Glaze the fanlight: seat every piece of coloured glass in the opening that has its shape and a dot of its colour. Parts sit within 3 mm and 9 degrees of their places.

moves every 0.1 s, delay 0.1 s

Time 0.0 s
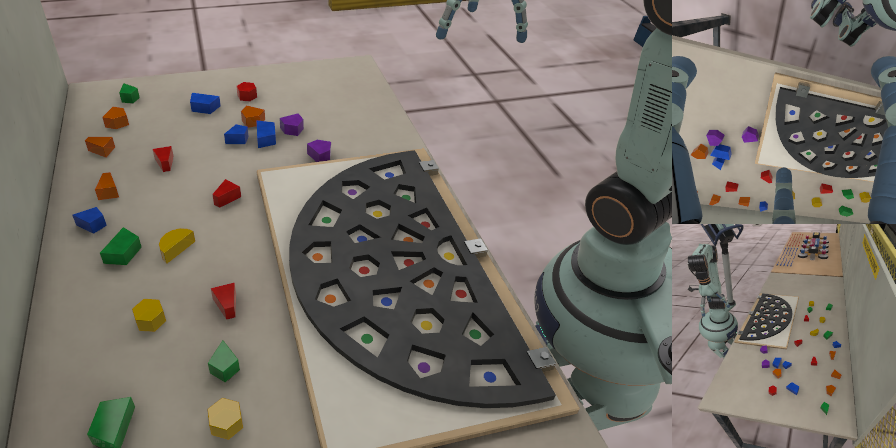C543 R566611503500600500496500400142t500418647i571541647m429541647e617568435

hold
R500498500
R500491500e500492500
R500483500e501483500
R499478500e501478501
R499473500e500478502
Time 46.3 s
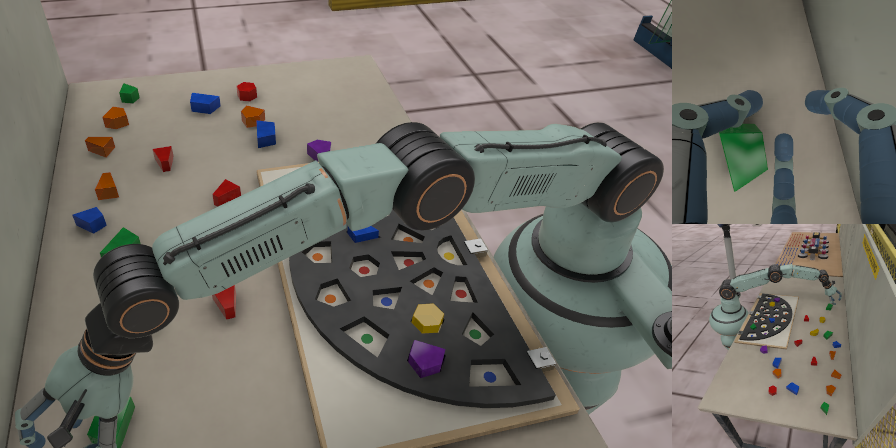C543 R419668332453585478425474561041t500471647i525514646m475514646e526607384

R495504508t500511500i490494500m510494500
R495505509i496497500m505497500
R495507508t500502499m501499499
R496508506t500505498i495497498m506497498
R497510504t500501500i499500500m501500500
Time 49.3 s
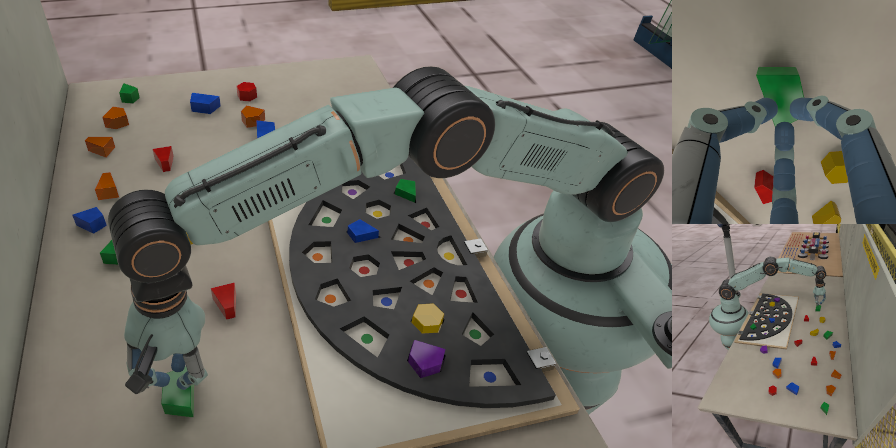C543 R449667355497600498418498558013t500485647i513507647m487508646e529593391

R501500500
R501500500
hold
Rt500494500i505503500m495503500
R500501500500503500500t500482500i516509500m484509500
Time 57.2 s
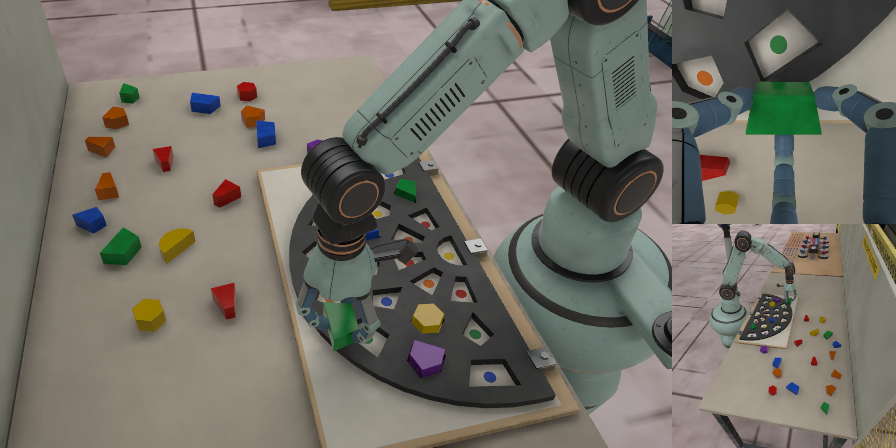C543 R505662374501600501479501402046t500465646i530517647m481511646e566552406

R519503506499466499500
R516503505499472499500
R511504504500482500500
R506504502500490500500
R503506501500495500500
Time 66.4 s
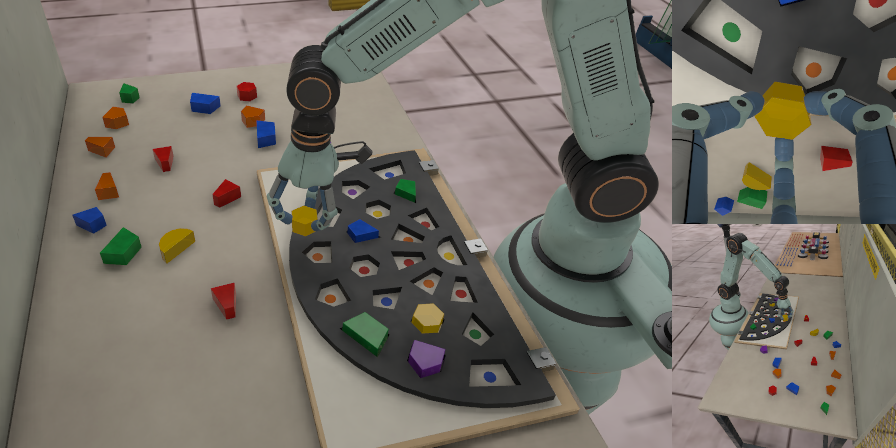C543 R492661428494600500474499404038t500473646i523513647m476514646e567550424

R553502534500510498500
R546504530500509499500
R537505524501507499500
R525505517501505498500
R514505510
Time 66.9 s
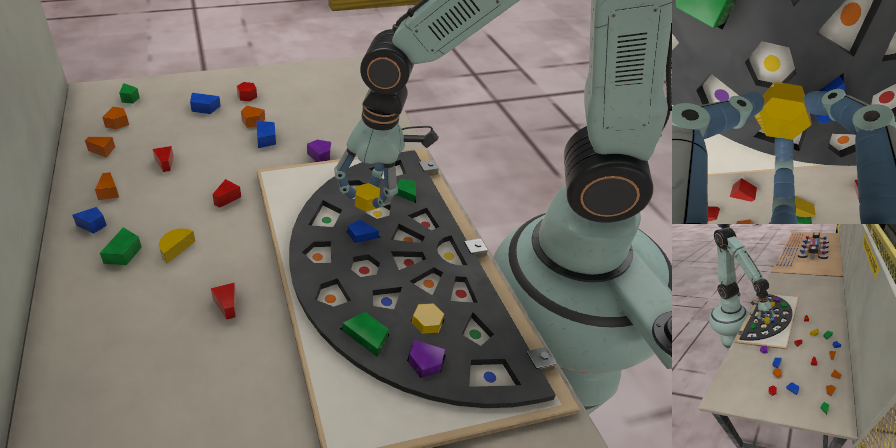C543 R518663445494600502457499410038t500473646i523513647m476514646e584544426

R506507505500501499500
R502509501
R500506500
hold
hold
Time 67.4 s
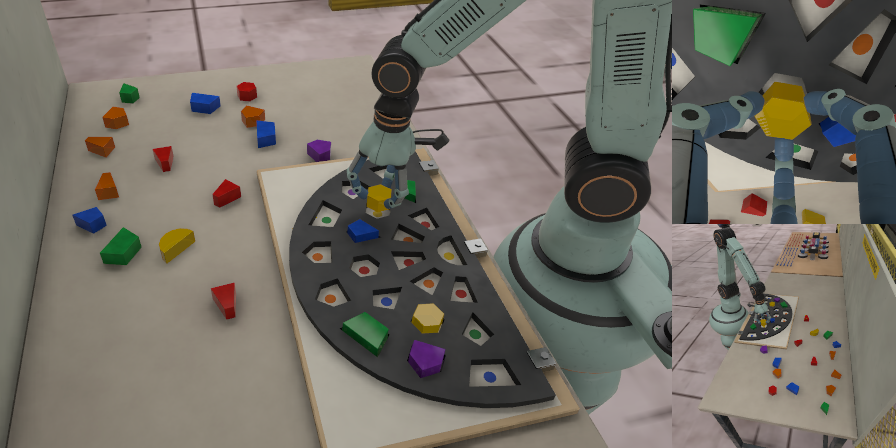C543 R522667448496600502455500411038t500473646i523513647m476514646e584544427

R500503500501500500500
R500507500
R500507500501500500500
R500507500
R500509500
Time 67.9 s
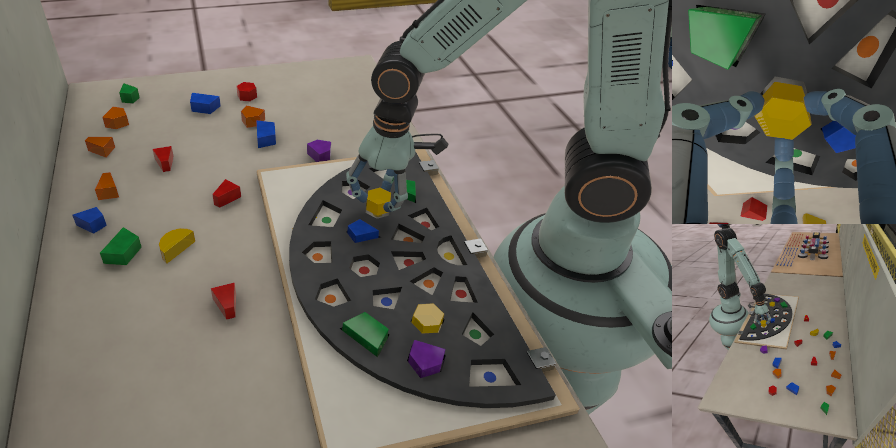C543 R522669448496600503455501411038t500473646i523513647m476514646e582544427

R500510500
R501507500
hold
hold
hold
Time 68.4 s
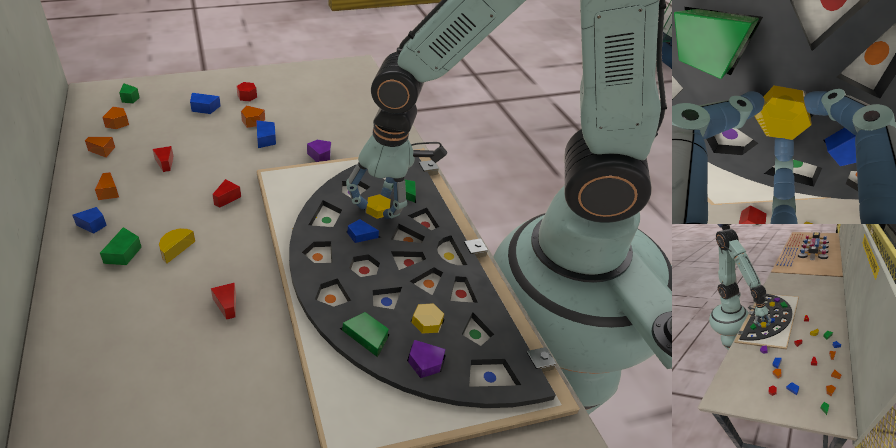C543 R522673448496600503455501411038t500473646i523513647m476514646e579545428

Rt500504499i494496498m505497499
Rt500499500i499500500m501500500
Rt500498500i502501500m498501500
R500500500t500496500i504502500m496502500
Rt500490500i511506500m491505500
Rt500485500i516509499m486508500
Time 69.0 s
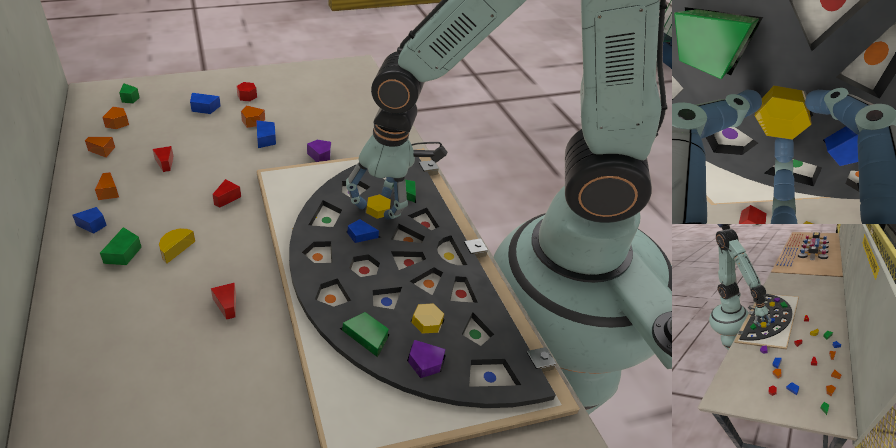C543 R522673448496600503455501411045t500469647i526515647m473516647e579545428

Ri515508499m490506500
Ri512507499
Ri505503500
Ri499500500
R500496500
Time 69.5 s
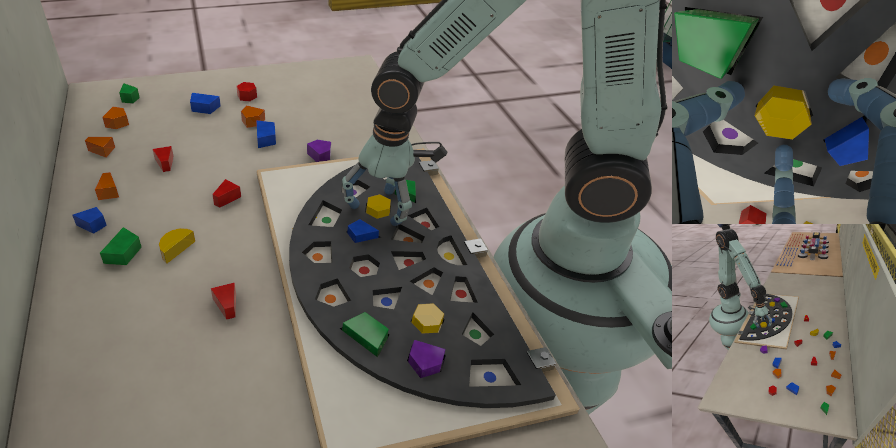C543 R522673448496600503455501411075t500456647i542524646m462522647e579545428

R499490500i497498500
R497487503
R494489507
R486492515
R478493525499499499500
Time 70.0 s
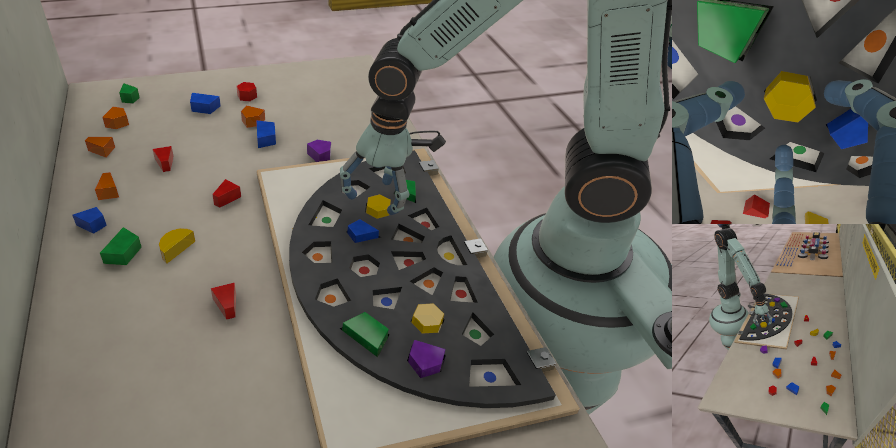C543 R520667450496600503455501411073t500455647i539522646m462522647e582545427

R470493533
R465494538
R462496542500499499500
R462497543
R462499543500499500500
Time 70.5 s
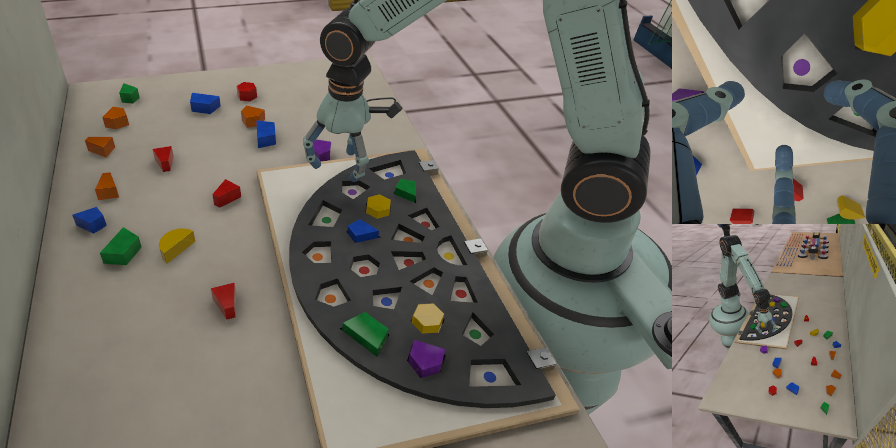C543 R502664470498600502456500410073t500455647i539522646m462522647e568550436

R462500542500498500500
R462501542
R462503542500499500500
R462506542500499500500
R461508543500499500500
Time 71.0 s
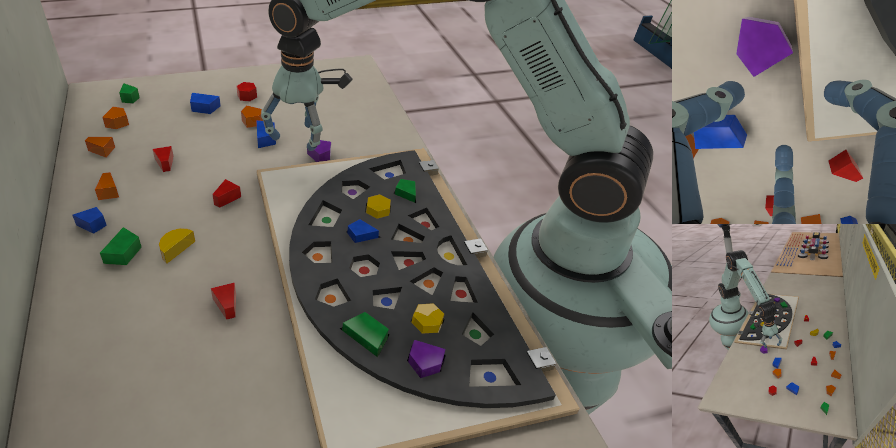C543 R481664493499600500458500409073t500455647i539522646m462522647e550564450

R464509539500499500500
R470511534
R478512524
R486511514
R492508508500499500500
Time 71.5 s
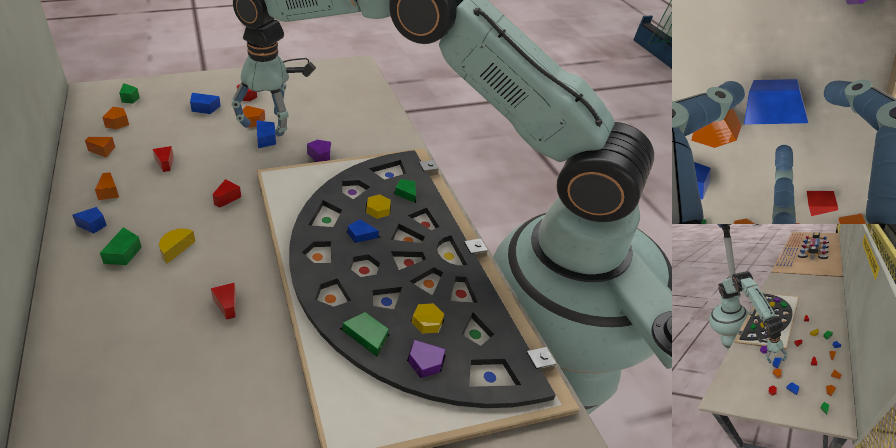C543 R465670510500600500459500409073t500455647i539522646m462522647e536586464

hold
hold
hold
hold
R500505500501500501500t500505500i496498500m504497500
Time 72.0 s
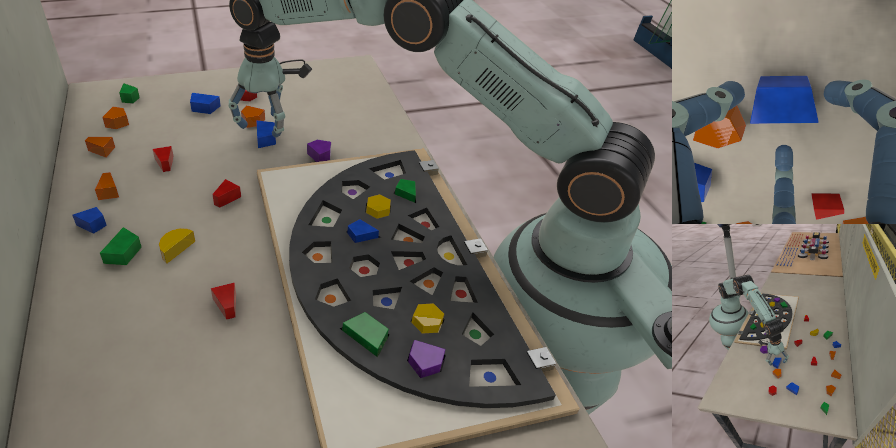C543 R464671512500600500460500408073t500455647i539522646m462522647e534590466

R499510500
R500510499t500505500i496498500m504497500
R500507500t500505500i496498500m504498500
R500503500t500505500i496498500m505498500
R500502500t500505500i496498500m505498500
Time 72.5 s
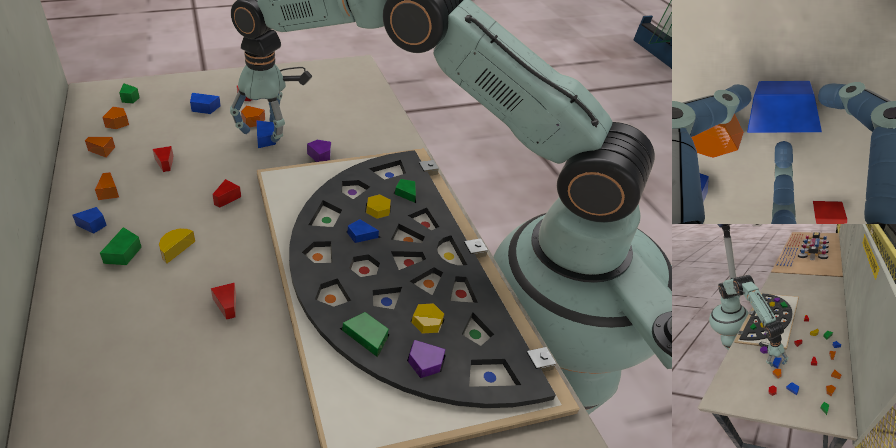C543 R464675512500600500460500408061t500462647i534520646m466519647e534591466

Rt500505500i496498500m504497500
Rt500501500i500499500m504497500
Ri501500500m504497500
Rt500499500m505498500
Rm505498500
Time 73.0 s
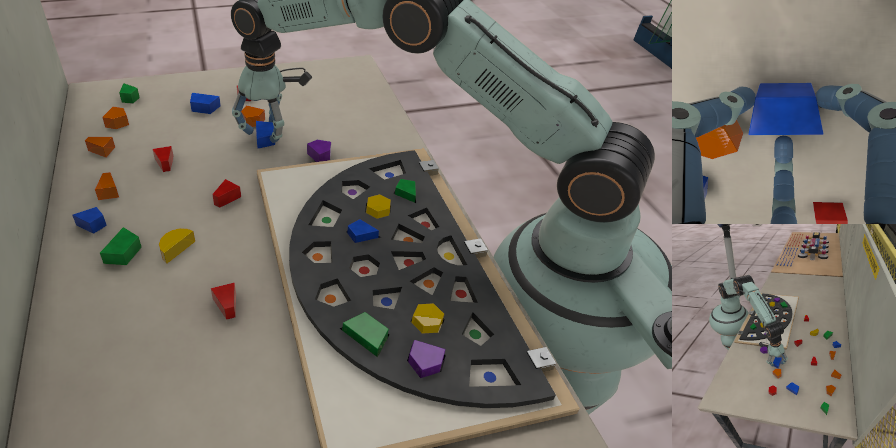C543 R464675512499600500460500408053t500465647i533520647m473515647e534591466

Rm504498500
Rm504497500
Rm504497500
Rm504497500
Rm502499500
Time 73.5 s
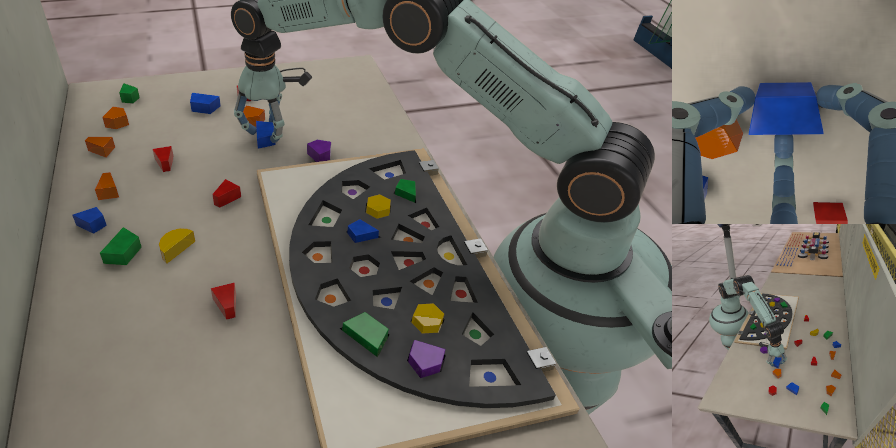C543 R464675512499600500460500408049t500465647i533519646m479512647e534591466

Rt500504499i496497499m504498498
R500500500t500508498i491495498m508496496
R500498500t500510497i488493497m511494495
R500494500
R500489500
R500485500
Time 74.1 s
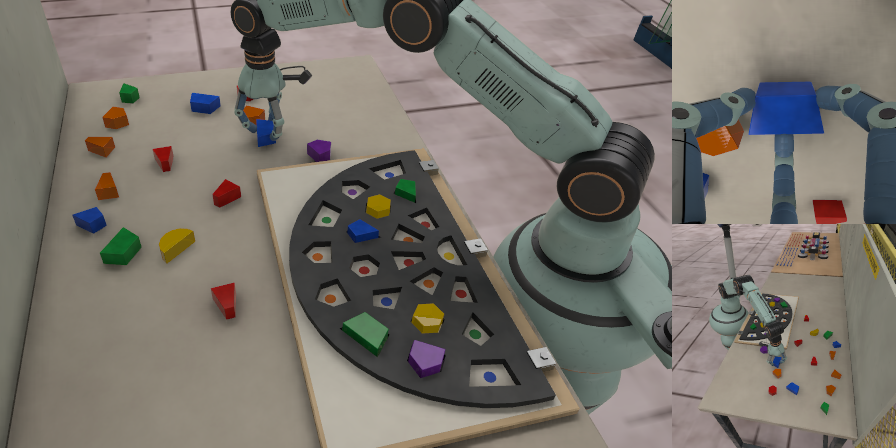C543 R464674512500600500460500408046t500466646i532519646m480512646e534590466

R500482500
R500483500
R500490500
hold
hold
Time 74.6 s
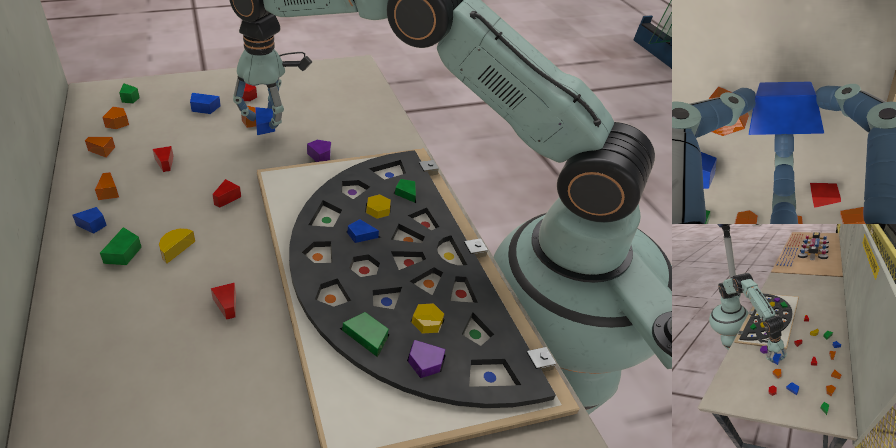C543 R464667512499600500460500408046t500466646i532519646m480512646e535588465

R506496497500503500500
R513492493500508500500
R524491488500513500500
R534491483500518500500
R543491478499524500500
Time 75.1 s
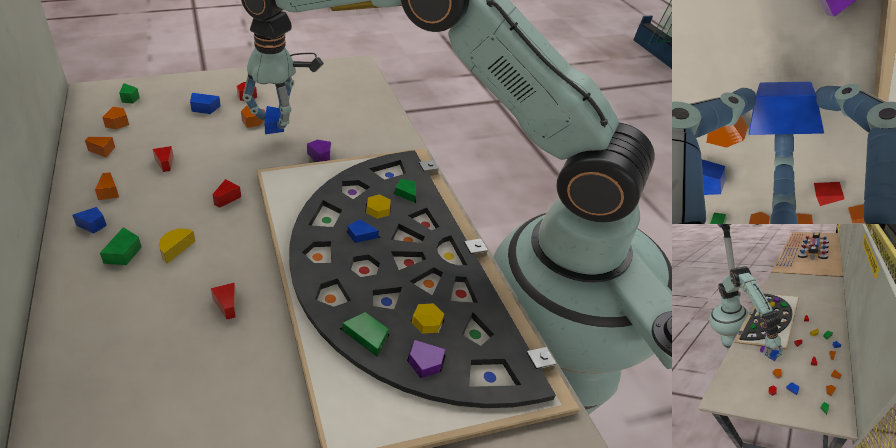C543 R471664508499600501447500415046t500466646i532519646m480512646e539580462

R548492475499527499500
R550494474499528499500
R550496474499527499500
R551497473499528499500
R551498473499528498500
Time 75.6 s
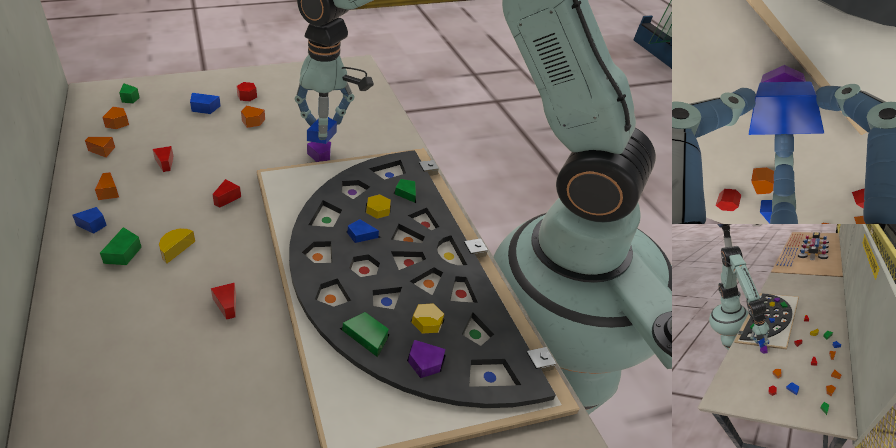C543 R498661494499600500412499452046t500466646i532519646m480512646e558559450

R551500474498528498500
R549502475498527499500
R543503477499524499500
R536504481499520498500
R524505488499513498500
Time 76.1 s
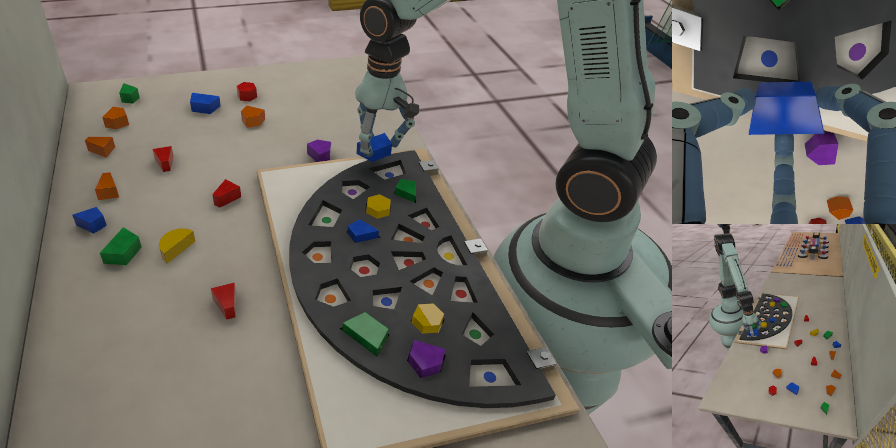C543 R524662481499600499400499499046t500466646i532519646m480512646e576547439

R513506494500507499500
R505508497500503500500
R502509499
R500505500
hold
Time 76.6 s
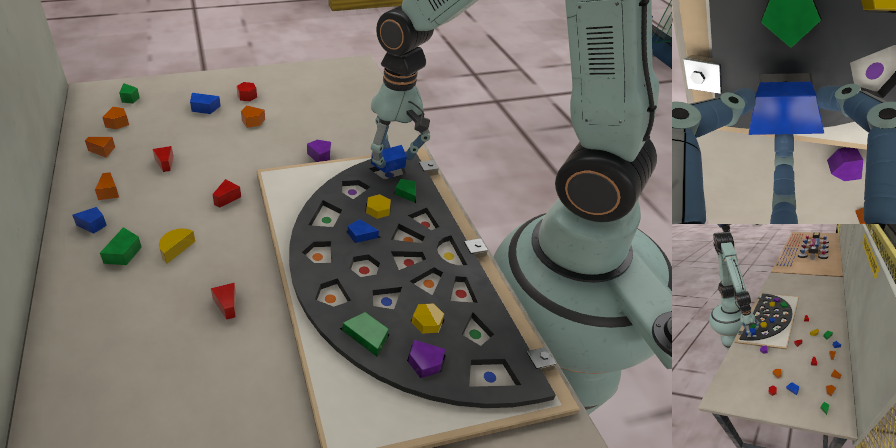C543 R530666478500600498400500510046t500466646i532519646m480512646e578546437

hold
R500503500
R500506500500501499500
R500507500
R500507500
R500509500
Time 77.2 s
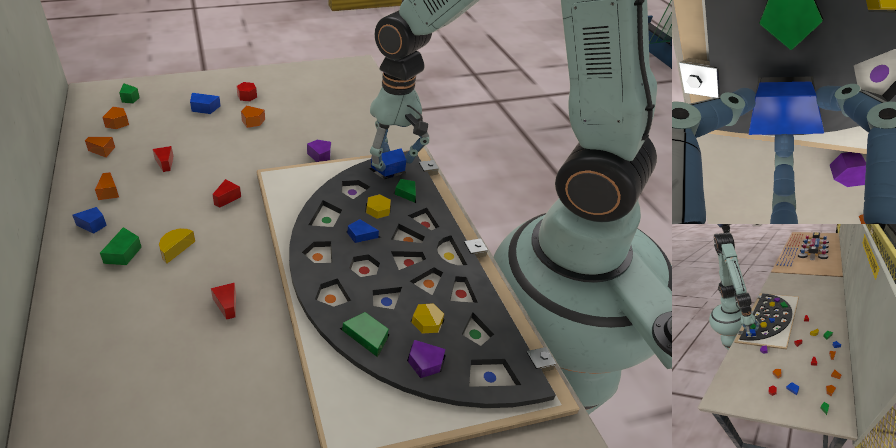C543 R530669478501600498401501510046t500466646i532519646m480512646e577547438

R500510499
R500507500i488494497m509494496
hold
hold
hold
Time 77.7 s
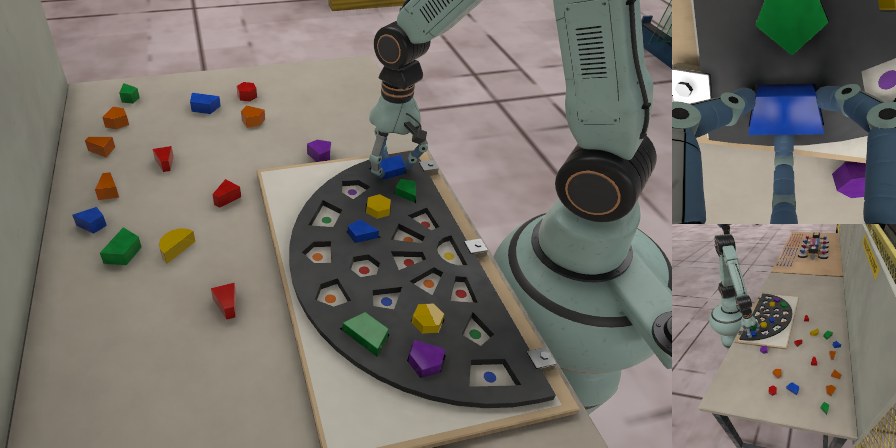C543 R530672478501600498401501510046t500466646i531519646m480511646e575548440

Rt500506498i492495497m507496497
R500500500t500502499i497498499m502499499
Rt500499500i501501500m499501500
Rt500497500i503502500m497502500
Rt500495500i504503500m496503500
Rt500491500i508504500m484509500
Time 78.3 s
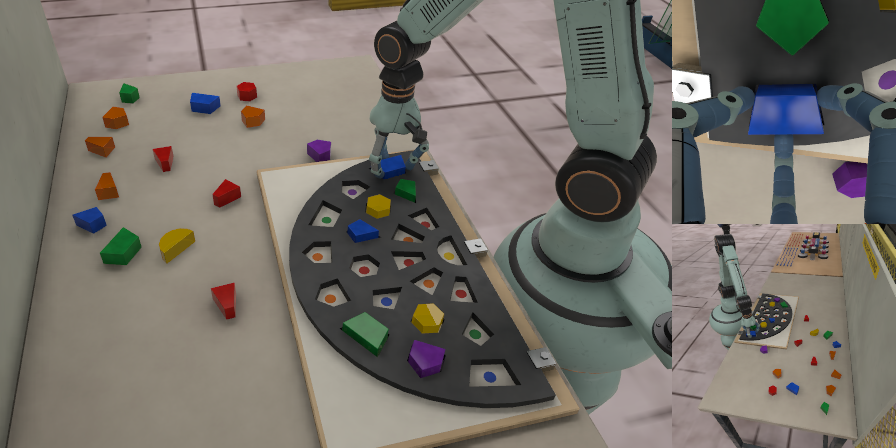C543 R530672478501600498401501510051t500464646i534520646m478512646e575548440

Rt500495500i505502500m486508500
Ri500499500
R500499500
R500493500
R499487500
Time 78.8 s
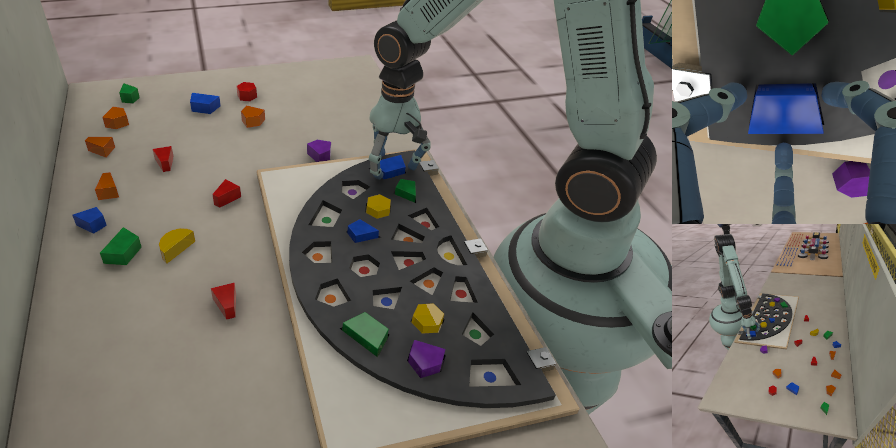C543 R530672478501600498401501510068t500458646i537521646m464521646e575548440

R494486503500504500500
R486487507500509500500
R473489514500516500500
R462491520501522500500
R453496526501528500500
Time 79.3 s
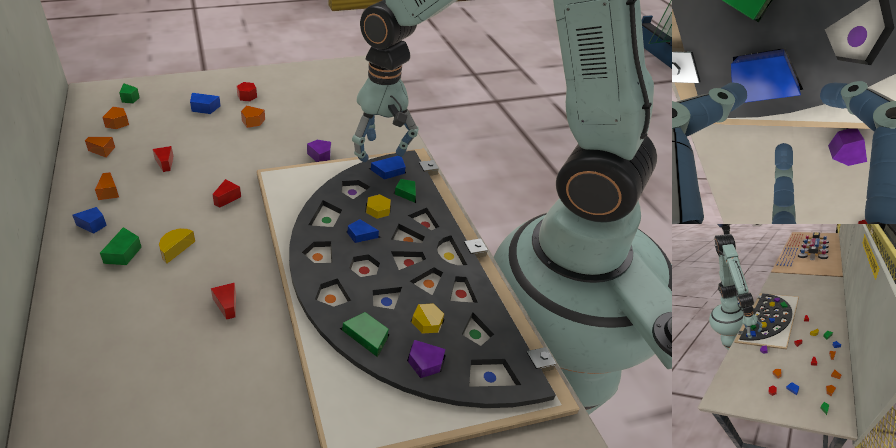C543 R521665482501600498404501528068t500458646i536521646m464521646e574548440

R448501528501532500500
R453508525501529500500
R462514520501523501500
R474517514501516501500
R485516509501510501500
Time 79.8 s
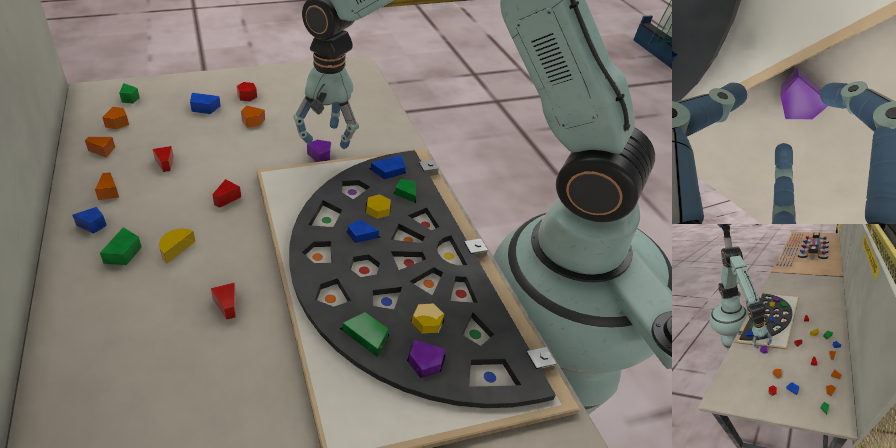C543 R497668495501600499429501571068t500458646i536521646m464521646e557559451

R493510504
hold
hold
hold
R501505500500501500500t500505500i496498500m504498500
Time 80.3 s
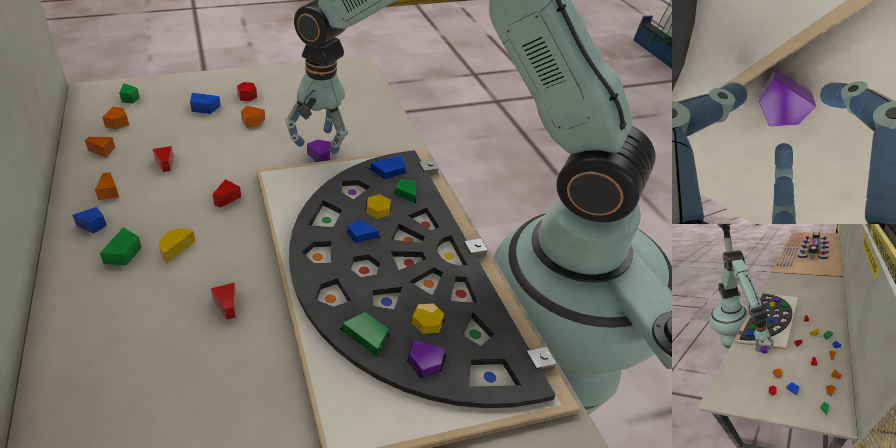C543 R494671497500600500434500575068t500458646i536521646m464521646e553563453

R501510499
R501511499i496498500
R500508500t500505500i496498500m504498500
R500505500i496498500m504498500
Rt500504500i496498500m504498500
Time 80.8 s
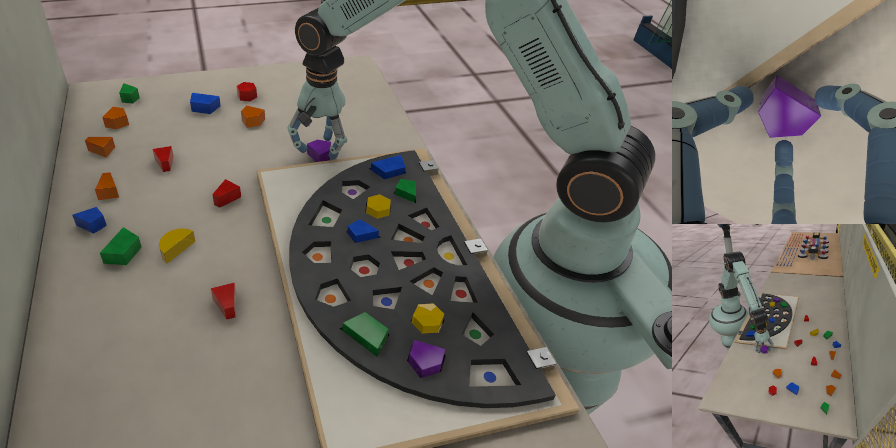C543 R495676496500600500434500576057t500464646i531518646m468519646e552564454

Rt500504500i496498500m504498500
Rt500504500i496498500m504498500
Rt500504500i497498500m504498500
Rt500504500i497498500m504498500
Rt500504500i497498500m503498500
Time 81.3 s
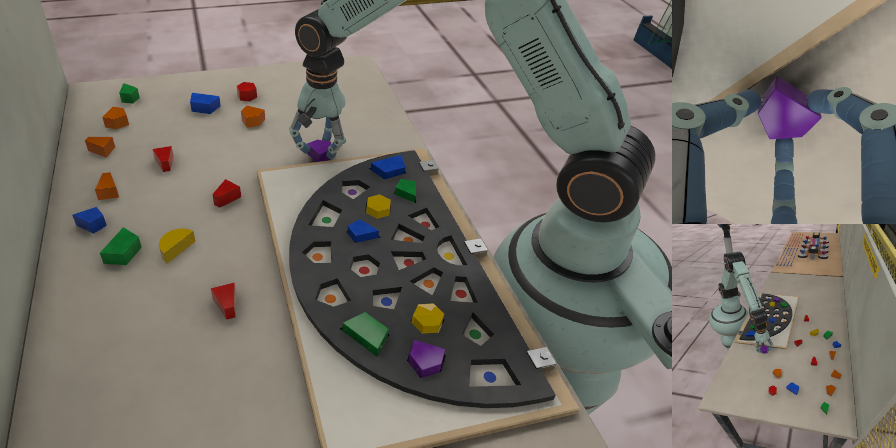C543 R495676496500600500434500575044t500470646i526515646m474515646e552564454

Rt500504500i497498500m504498500
R500498500t500501500i499499500m501499500
R500495500t500504498i495497498m505496498
R500489500t500507497i490494496m510494496
R500484500t500509497i489494496m511493496
R500482500
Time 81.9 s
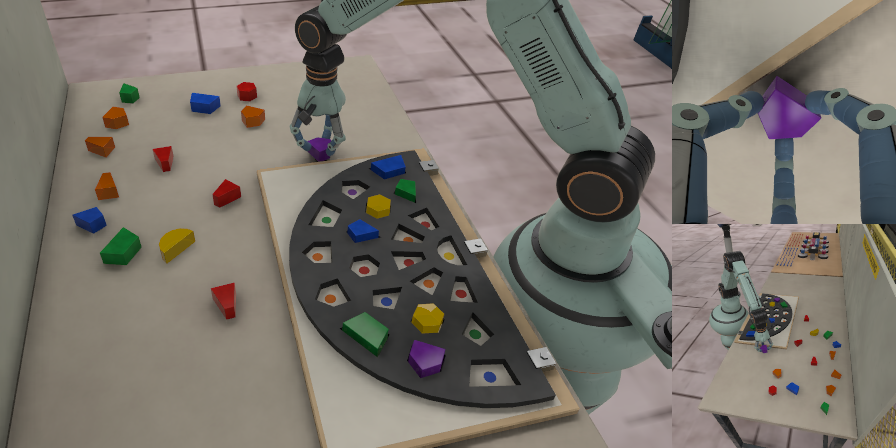C543 R495673496500600500434500575040t500473646i524514646m476514646e553564454

R500484500m511494496
R500490500
hold
hold
hold
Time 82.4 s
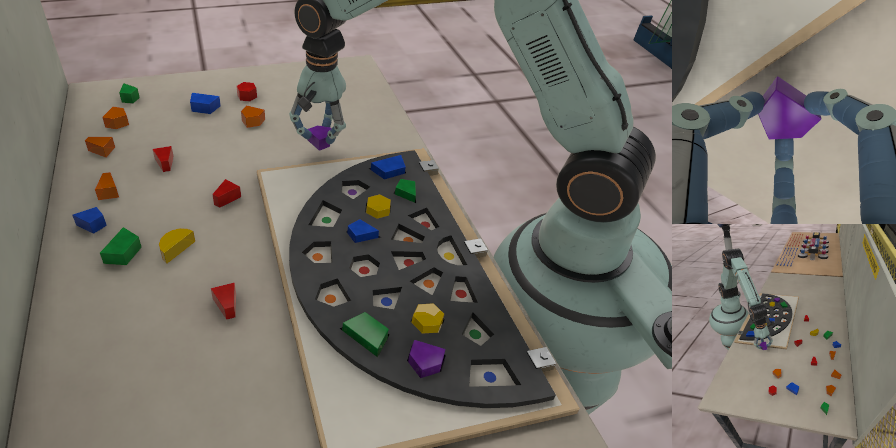C543 R495667496500600500434500576039t500473646i524514646m476514646e555561452

R501497498500496500500
R503493494500491500500
R506492489500484500500
R508492485500478500500
R509493482500472500500
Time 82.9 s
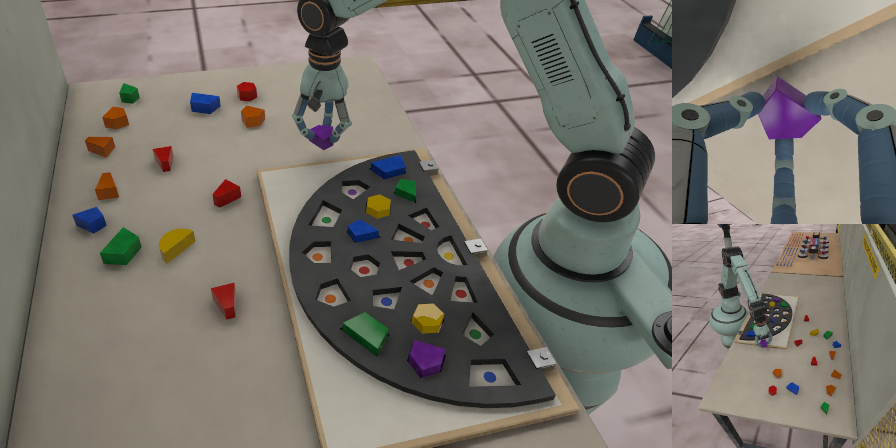C543 R497665493500600500422500562039t500473646i524514646m476514646e557559450

R510493479500468500500
R511494478500466500500
R511495478500466500500
R511497478500466500500
R511498478500466500500
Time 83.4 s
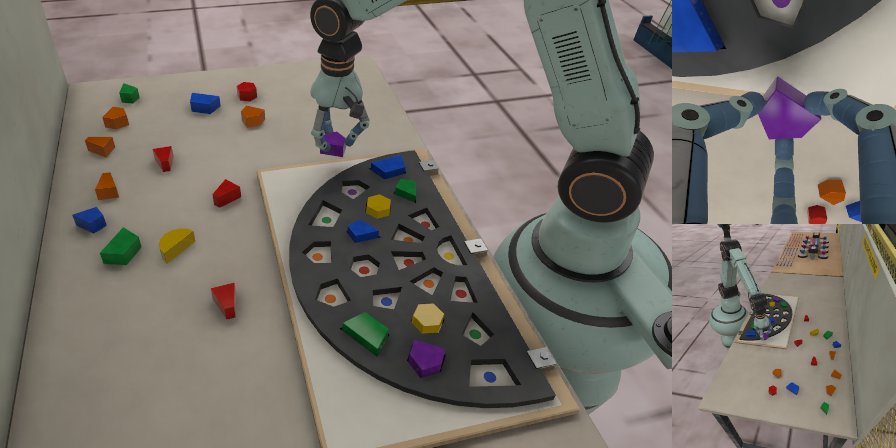C543 R502662481499600501400499505039t500473646i524514646m476514646e563553443

R511499478500466500500
R511500478500466499500
R510501478500466499500
R510502478500467500500
R510503481500471500500
